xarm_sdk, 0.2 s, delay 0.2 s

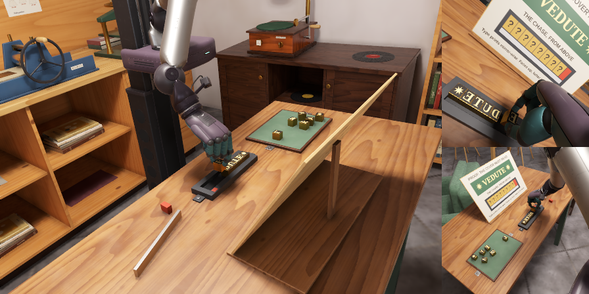R 521 -329 66, 0 0 -100, 100 3 0, 10, tips 15 30 124, 15 64 125, 6 45 63, -10 42 56, -22 42 51. Base. Camera 1025 -912 528, -57 67 -48, 79 61 -9
arm.set_servo_cartesian([520.7, -328.7, 65.5, 179.9, -0.3, 91.5])
arm.set_gripper_position(87)
arm.move_thumb(15.2, 29.6, 124.3)
arm.move_index(15.4, 64.4, 125.3)
arm.move_middle(6.4, 44.7, 63.0)
arm.move_ring(-10.4, 42.4, 55.9)
arm.move_little(-22.1, 41.8, 50.7)
base.move(0.0, 0.0, 0.0)

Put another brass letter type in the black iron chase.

arm.set_servo_cartesian([521.7, -326.4, 35.0, 180.2, 0.1, 91.5])
arm.set_gripper_position(0)
arm.move_thumb(17.0, 46.7, 119.4)
arm.move_index(17.9, 47.7, 119.6)
arm.move_middle(6.4, 44.7, 62.9)
arm.move_ring(-10.6, 42.6, 55.8)
arm.move_little(-21.8, 41.7, 50.5)
